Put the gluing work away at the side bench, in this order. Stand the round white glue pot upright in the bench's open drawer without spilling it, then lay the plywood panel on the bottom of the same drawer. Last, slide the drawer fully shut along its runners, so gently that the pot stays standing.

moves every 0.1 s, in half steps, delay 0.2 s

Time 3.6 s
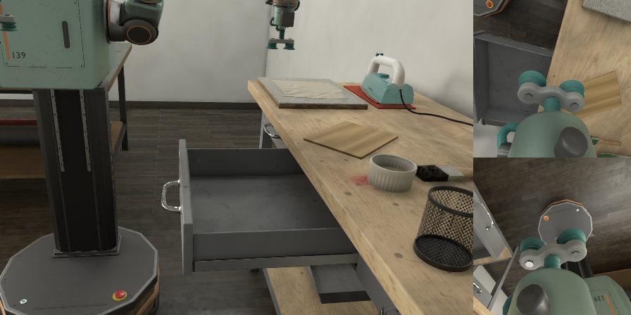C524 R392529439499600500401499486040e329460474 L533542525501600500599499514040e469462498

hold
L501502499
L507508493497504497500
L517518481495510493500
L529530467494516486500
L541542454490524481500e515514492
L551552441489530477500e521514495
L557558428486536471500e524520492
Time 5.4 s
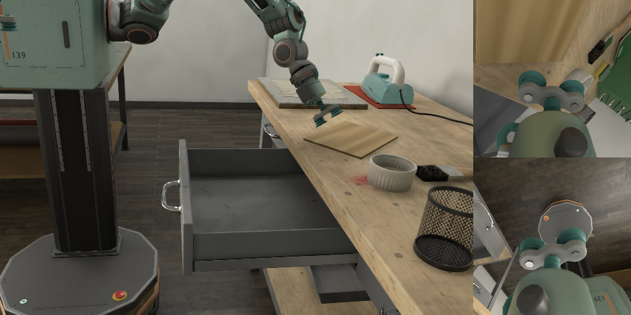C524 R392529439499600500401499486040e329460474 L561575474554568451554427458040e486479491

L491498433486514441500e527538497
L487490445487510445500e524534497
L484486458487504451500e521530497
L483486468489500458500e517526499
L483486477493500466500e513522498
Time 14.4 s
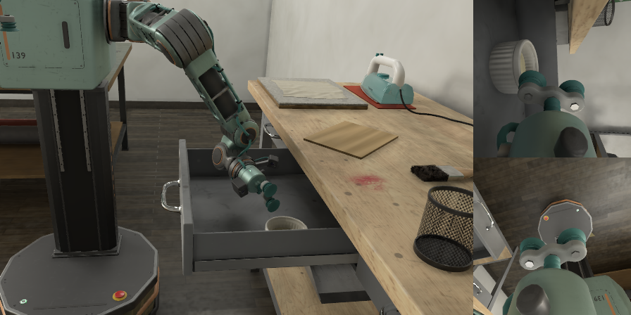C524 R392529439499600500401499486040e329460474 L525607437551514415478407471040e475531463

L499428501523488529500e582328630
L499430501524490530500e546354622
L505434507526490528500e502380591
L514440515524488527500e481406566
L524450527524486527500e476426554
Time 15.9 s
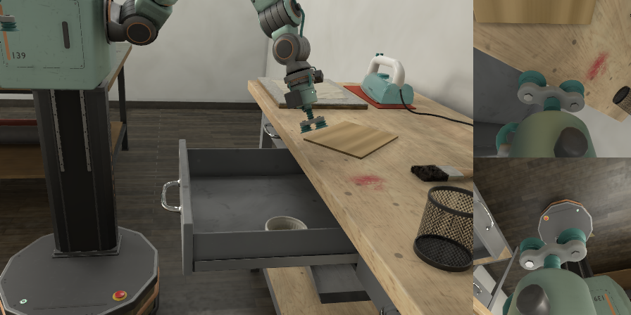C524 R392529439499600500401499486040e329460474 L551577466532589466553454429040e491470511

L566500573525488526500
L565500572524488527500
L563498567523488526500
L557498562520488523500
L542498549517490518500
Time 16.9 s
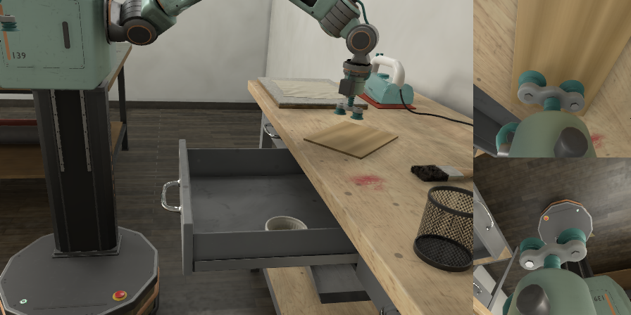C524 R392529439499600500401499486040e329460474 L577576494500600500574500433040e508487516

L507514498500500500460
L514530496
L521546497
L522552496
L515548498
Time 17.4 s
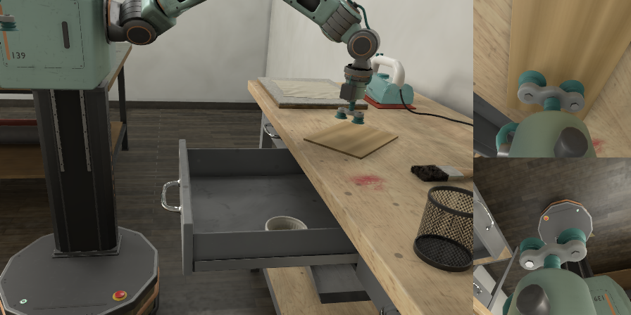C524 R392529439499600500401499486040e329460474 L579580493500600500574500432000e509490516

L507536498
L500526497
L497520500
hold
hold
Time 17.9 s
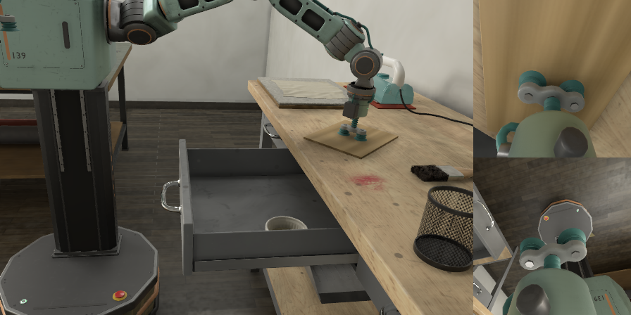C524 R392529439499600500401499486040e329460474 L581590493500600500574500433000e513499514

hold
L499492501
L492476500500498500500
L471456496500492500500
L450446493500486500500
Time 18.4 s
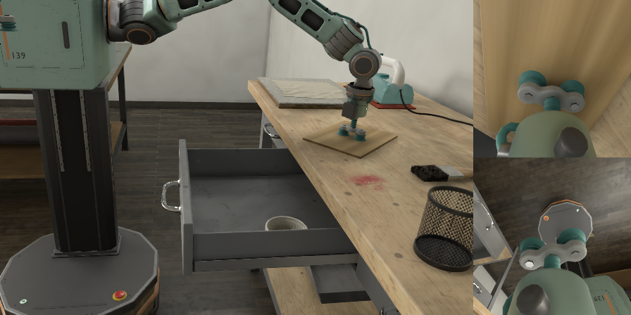C524 R392529439499600500401499486040e329460474 L581590493500600500574500433000e513499514

L427458483500476500500e460428502
L411482474501466501500e460436502
L405498468501462501500
L405500468501462501500
L403500467501462501500
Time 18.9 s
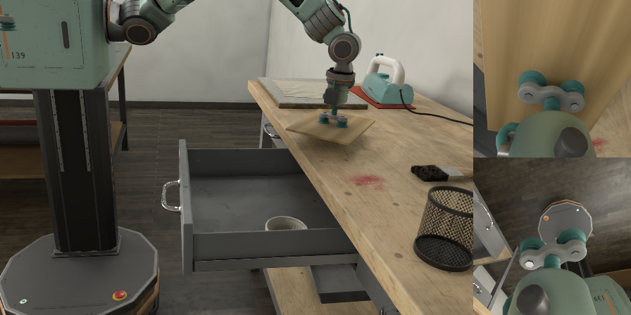C524 R392529439499600500401499486040e329460474 L564581489501600500586499449000e505483515

L403498467501462501500
L402498468500462500500
L402498468500462500500
L403498467499462501500
L408502468500462503500
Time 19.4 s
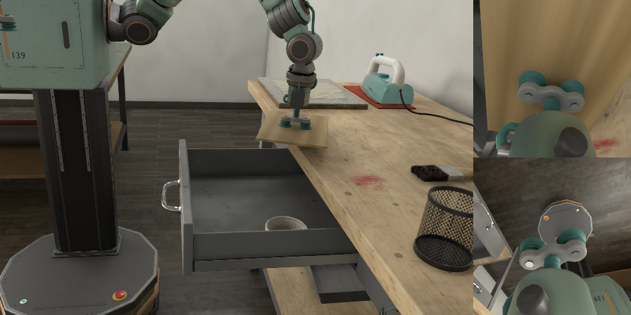C524 R392529439499600500401499486040e329460474 L539581480501600500598499482000e495472514

L413512471500464503500e490492496
L425522476501470501500e498502490
L452532484500482500500
L480536493
L496526499499498501500
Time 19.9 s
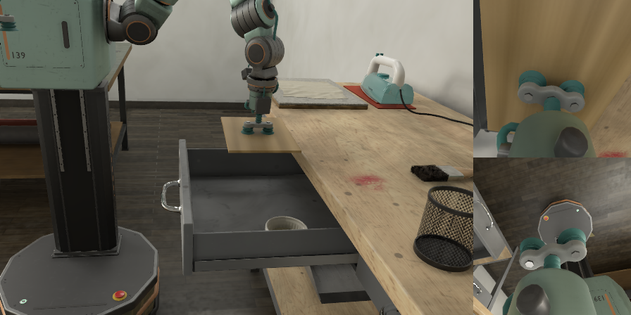C524 R392529439499600500401499486040e329460474 L517585473500600500599499512000e491469513

hold
hold
hold
L500514500
L500532500
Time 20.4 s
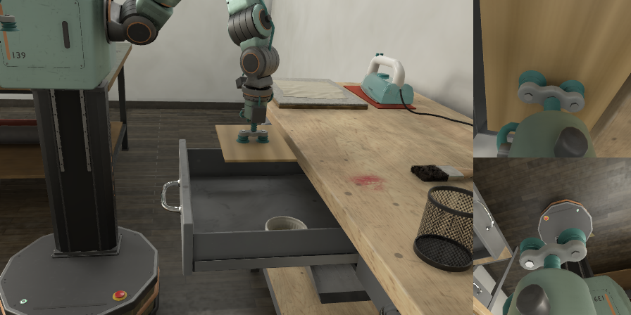C524 R392529439499600500401499486040e329460474 L516589473500600500599500514000e493471511

L501554501
L503570500
L501584501
L500588500
L499590501
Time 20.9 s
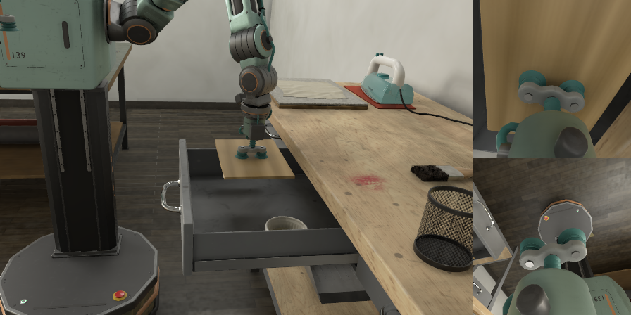C524 R392529439499600500401499486040e329460474 L516601473500600500599500514000e497478506

L501584501
L501570501
L499552501
L499536501
L499524501
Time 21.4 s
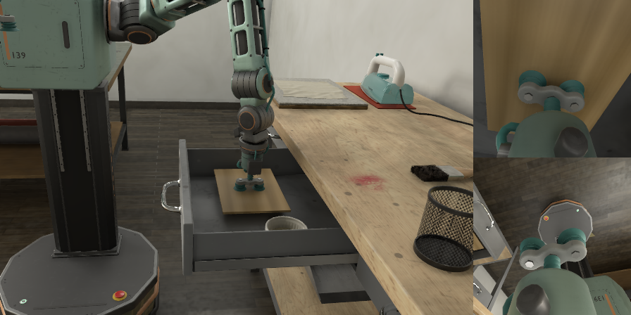C524 R392529439499600500401499486040e329460474 L516623473500600500599500514000e503495497

L500518500
L500516500
L500510500
hold
hold
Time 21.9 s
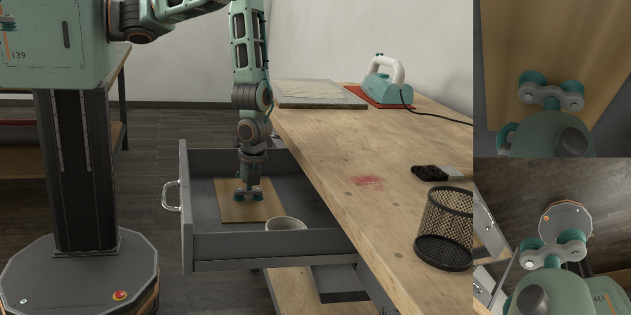C524 R392529439499600500401499486040e329460474 L516629473500600499599500514000e504502495

hold
L500502500501500499530
hold
hold
hold
hold
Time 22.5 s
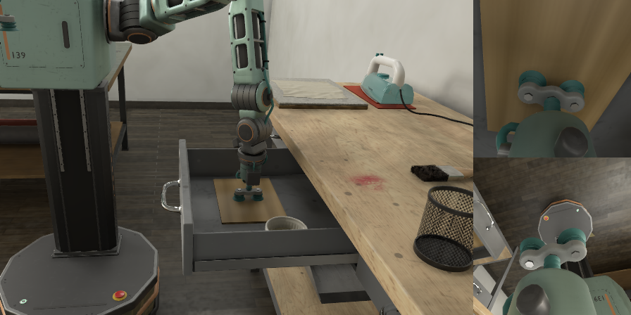C524 R392529439499600500401499486040e329460474 L516629473500600500599500514040e504502495

hold
L500490500
L500474500501500499500
L500448500503502497500
L500422500505504494500e477434517
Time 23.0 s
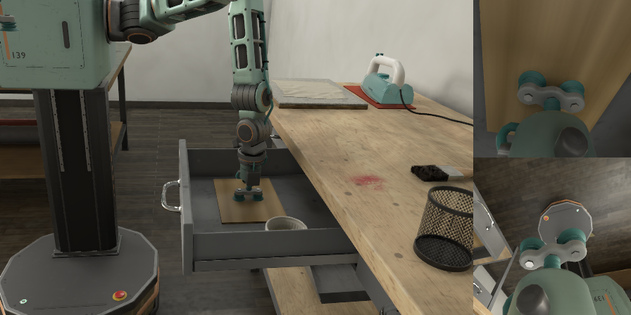C524 R392529439499600500401499486040e329460474 L516629473500600500599500514040e504501495

L499402499507506493500
L499392499507506493500
L494392500507506493500
L485394502509508490500
L459412506512512487500
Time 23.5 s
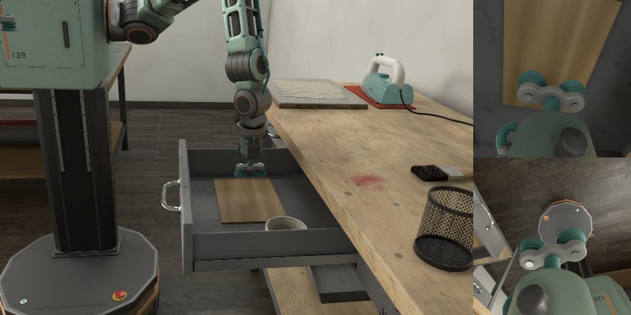C524 R392529439499600500401499486040e329460474 L516608473505600504599494510040e497484499

L427438510516514482500
L403468512519516479500
L392486513519516476500
L390498514517516478500
L390500514517516481500
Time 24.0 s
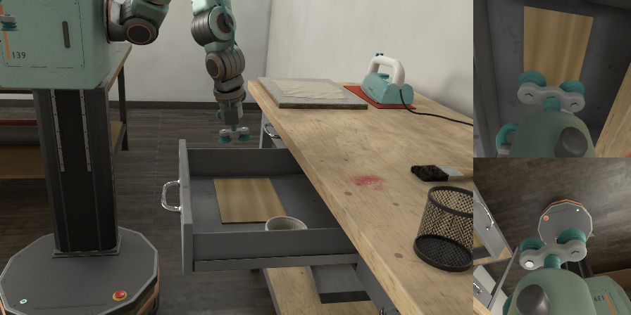C524 R392529439499600500401499486040e329460474 L502589474520597513598480498040e476467497

L392500513517516481500
L393500514519516479500e376512456
L397512515517516478500
L407532516519518476500
L431558516519518479500e416582429
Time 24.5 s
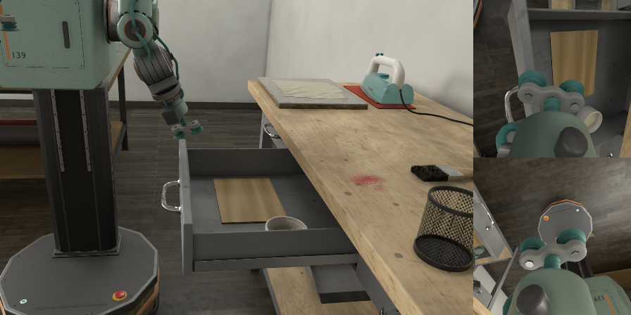C524 R392529439499600500401499486040e329460474 L473589478541588523591463480040e444467482

L461580516517514481500e467608420
L486594512515512484500e496626421
L499596513512512487500e502632432
L501584511508510488500e503618449
L499566510507508490500e508598464
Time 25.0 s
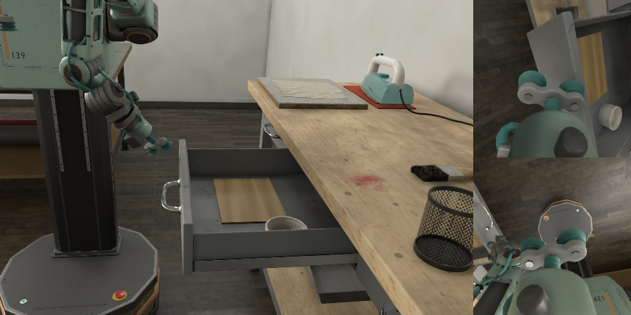C524 R392529439499600500401499486040e329460474 L458605482560574529578451461040e426489464

L500540506505506494500e509562481
L500518503e507528493
hold
hold
L500498500
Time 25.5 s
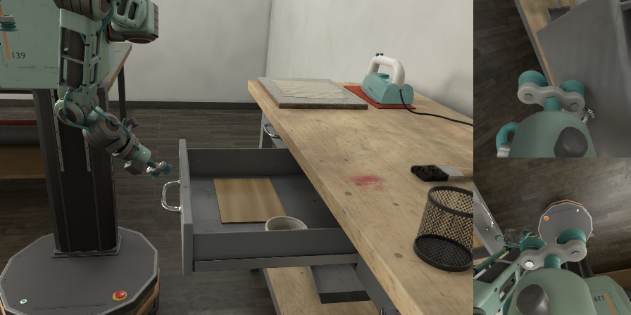C524 R392529439499600500401499486040e329460474 L458619484567568529572449454040e428510456

hold
L503500500
L513500501499500499500
L524500503
L534500504
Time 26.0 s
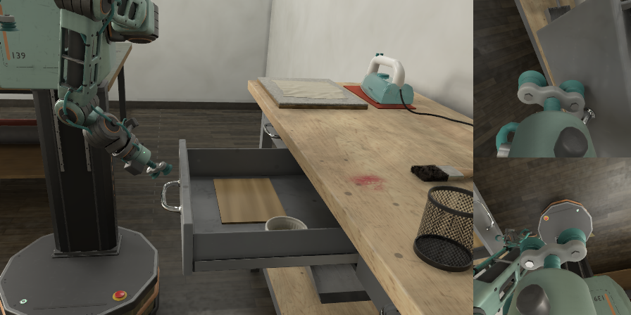C524 R392529439499600500401499486040e329460474 L458619484567568529572449454040e428510456

L541498505500500497500
L540498506501502496500
L543496506501502493500
L554500508501502490500
L564500509501504487500
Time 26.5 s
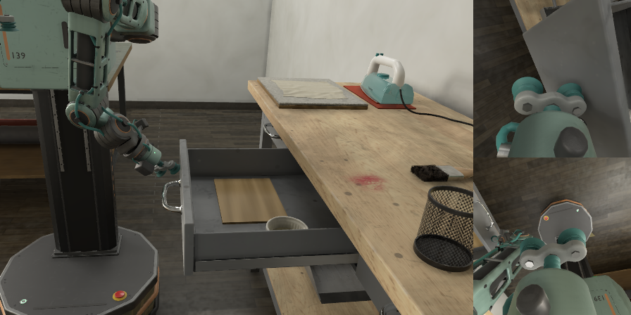C524 R392529439499600500401500486040e329460474 L465619485569567528571447453040e432511456

L576498512501506484500
L581498511500506482500
L584496511502506480500
L584498511502506480500
L586498512500506479500
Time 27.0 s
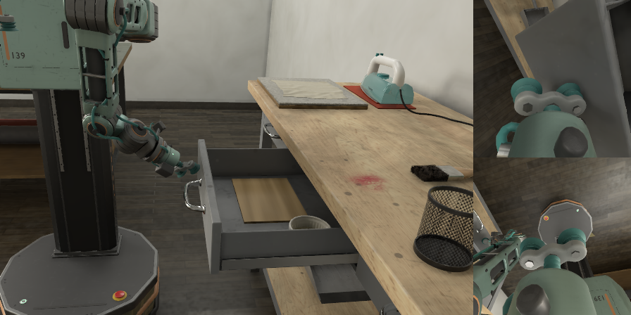C524 R392529439499600500401500485040e329460474 L480620487578558526562439450040e433518454

L586496512500506479500e527548497
L587496511503506479500e532548497
L585496510502506480500
L585496510500506479500
L584494511500504479500
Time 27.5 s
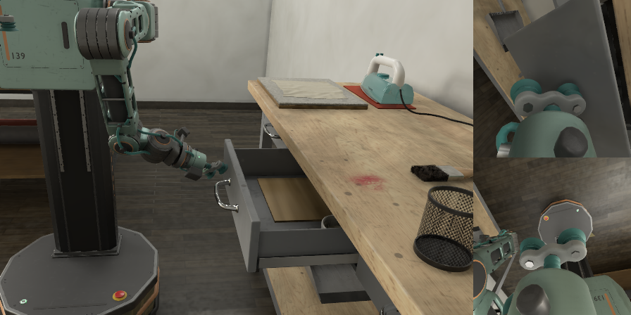C524 R392529439500600500401500486040e329460474 L499620490588542522546430445040e438531453

L584494511502506480500
L584494511502506480500
L584498511502506480500
L587496514500506482500
L587496517501504487500
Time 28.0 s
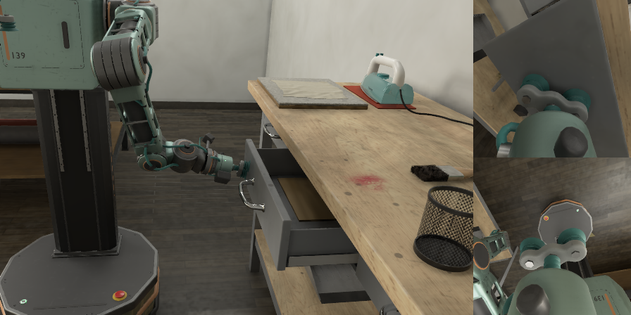C524 R392529439499600500401500486040e329460474 L518620492596524517529424442040e443546455

L587498517501502493500
L586500518
L583500515
L574500516
L567500515
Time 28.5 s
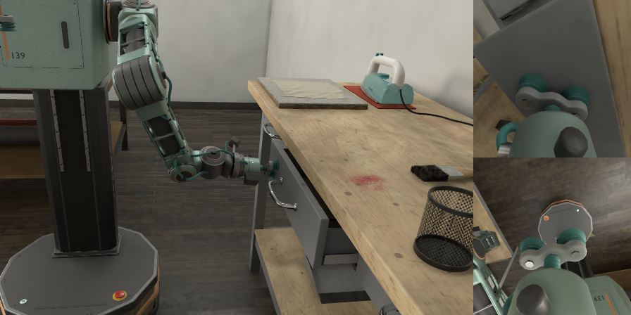C524 R392529439500600500401500486040e329460474 L538619494598513514519422441040e454554458

L553500513
L542500511
L534500510
L532500510
L532500510
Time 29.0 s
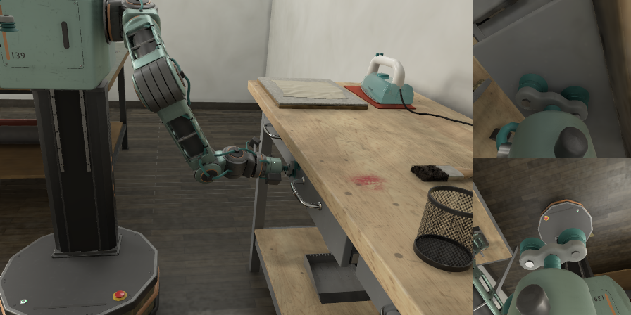C524 R392529439499600500401500486040e329460474 L551619496598514514519422440040e463555461

L526500507
L516500506
hold
L510500507
hold
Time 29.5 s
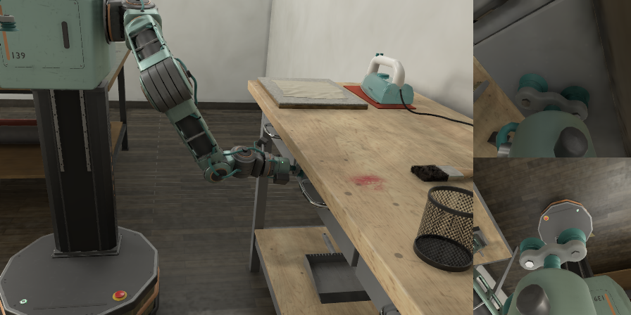C524 R392529439499600500401500486040e329460474 L556619497598514514520422440040e466556462

L509500505
L495500503
L479500500
L457500497
L437500492
L427500488
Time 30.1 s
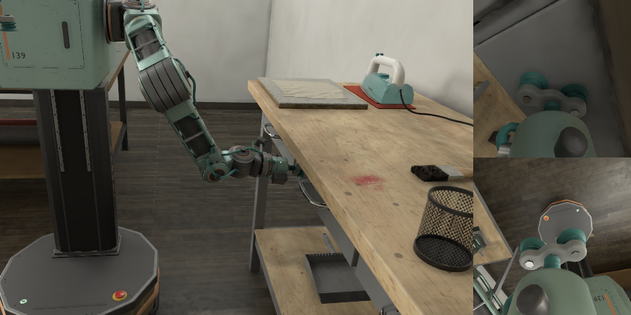C524 R392529439499600500401499486040e329460474 L554619497598514514519422440040e465556462

L430500488e460496488
R500500500 L443500492
L459500495
L479500497
L493500499
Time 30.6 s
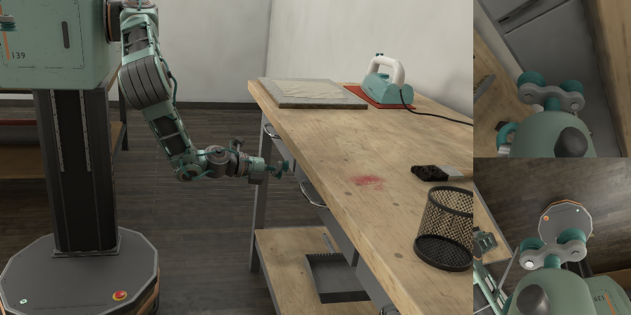C524 R392529439499600500401499486040e329460474 L538619495598514514520422441040e454554458

hold
hold
hold
hold
hold
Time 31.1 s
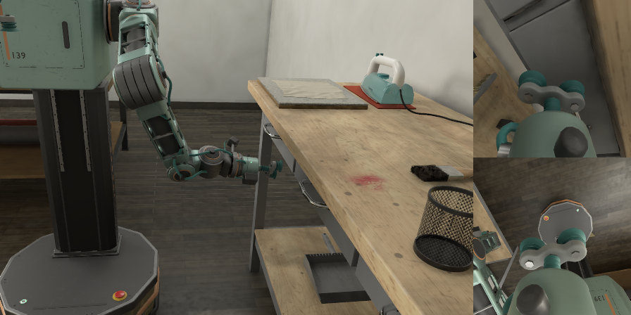C524 R392529439499600500401499486040e329460474 L535619495598514514520422441040e452554458

hold
hold
hold
hold
hold
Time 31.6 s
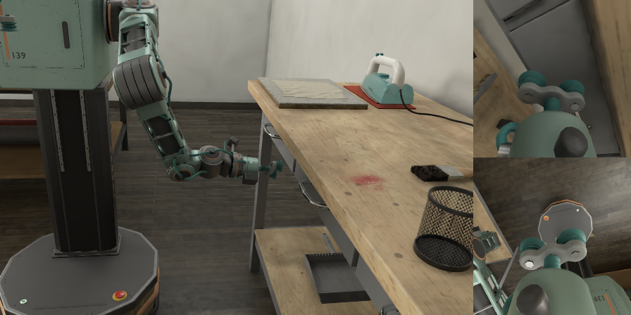C524 R392529439499600500401499486040e329460474 L535619495598514514520422441040e452554458

done
